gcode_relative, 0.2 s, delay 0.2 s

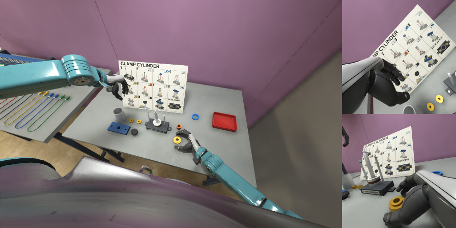R 363 45 17, 1 87 -50, 98 9 19, 60, tips 17 9 124, 21 83 125, 4 85 125. L 432 344 237, 0 0 -100, -100 0 0, 27, tips 15 -26 124, 24 -68 125, 6 -68 126. Base. Head 14 54. Camera 102 18 634, 57 14 -81, 25 -97 0

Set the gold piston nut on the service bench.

T1 G91 G1 X0.2 Y-2.2 Z6.2 A0.0 B0.0 C0.0 S70.8
T1 M100 (thumb) -2.2 -0.4 0.4
T2 G91 G1 X0.0 Y0.0 Z0.0 A0.0 B0.0 C0.0 S27.4
